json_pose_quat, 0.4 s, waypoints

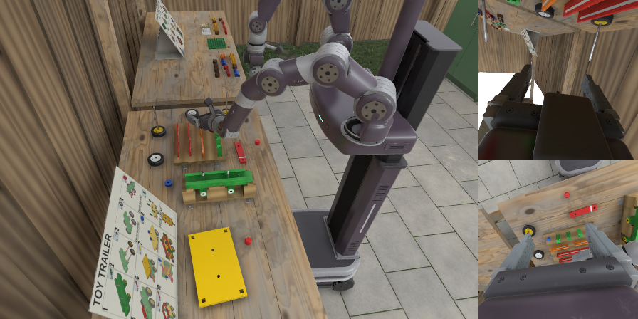R 347 -226 1062, 0 0 -100, 0 100 0, 94. L 564 -164 942, 48 -83 -29, 86 50 0, 94. Base. Camera 489 898 1693, -6 -72 -69, -100 6 3
{"right": {"position": [0.347, -0.226, 1.062], "rotation": [0.001, 0.000, -1.000, 0.000], "gripper": 0.094}, "left": {"position": [0.564, -0.164, 0.942], "rotation": [0.518, 0.401, 0.695, -0.297], "gripper": 0.094}, "base": [0.000, 0.000, 0.000]}

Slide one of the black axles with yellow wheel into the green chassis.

{"right": {"position": [0.344, -0.223, 1.064]}, "left": {"position": [0.562, -0.161, 0.944], "rotation": [0.519, 0.401, 0.694, -0.297]}, "base": [0.016, -0.013, 0.009]}
